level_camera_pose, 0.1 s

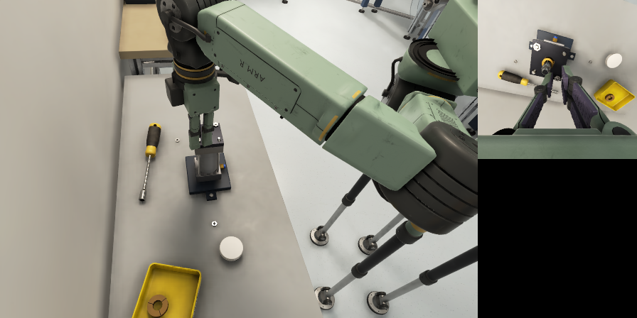R -47 418 389, 0 100 0, 43 0 -90, 15. Base. Camera 584, 6 78 62, 100 -8 0
R488604347500600500543500410015 B500500500

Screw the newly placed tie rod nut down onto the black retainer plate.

R488604347500600500550500413007
